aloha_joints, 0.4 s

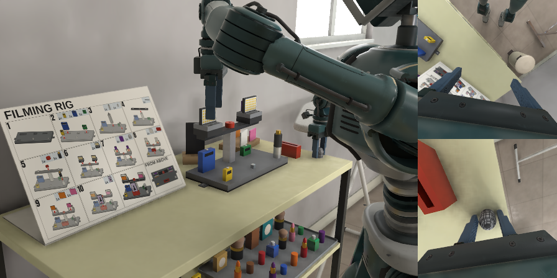R joints 90 123 -117 87 -88 62 -1, 95 -675 14, 0 0 -100, -59 -81 0, 43. L joints 113 12 -89 88 -67 96 -103, 416 -12 323, 0 0 -100, 0 100 0, 110. Torso joints 488. Base. Camera 296 927 534, 13 -95 -29, -99 -14 1
[1.979, 0.210, -1.559, 1.531, -1.174, 1.680, -1.796, 1.00, 1.566, 2.153, -2.049, 1.515, -1.542, 1.087, -0.018, 0.39, 0.488, 0.000, 0.000, 0.000]

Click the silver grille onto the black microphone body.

[1.979, 0.209, -1.559, 1.531, -1.174, 1.680, -1.796, 1.00, 1.566, 2.153, -2.048, 1.515, -1.542, 1.087, -0.018, 0.21, 0.488, 0.000, 0.000, 0.000]
